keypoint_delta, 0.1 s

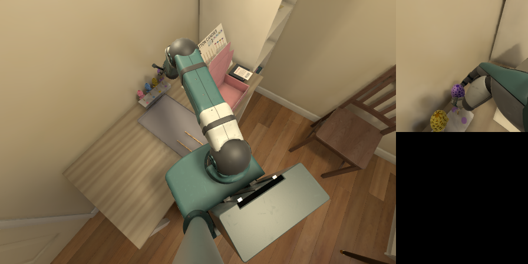R -243 792 788, -62 76 19, 28 0 96, 16, tips 15 24 124, 15 67 125, 7 43 67. Base. Head -30 66. Camera 943, 0 91 41, 100 0 0

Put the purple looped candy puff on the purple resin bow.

R496505502505499514496500486t500504499i501497499m500500500 B500500500
